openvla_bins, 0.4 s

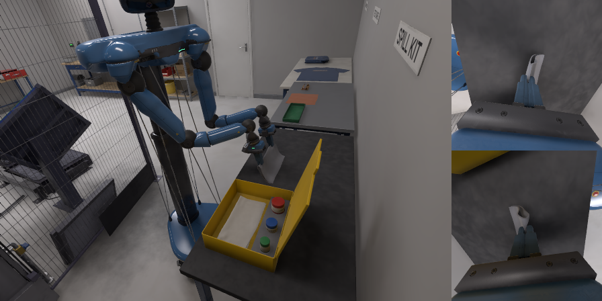R 194 65 1253, 34 85 40, -83 7 56, 4. L 283 -39 1397, 34 85 40, 83 -7 -56, 3. Base. Camera 1702, -10 -84 -54

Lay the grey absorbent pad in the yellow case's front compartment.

142 73 74 110 148 99 18 142 73 74 109 147 100 0 128 128 128
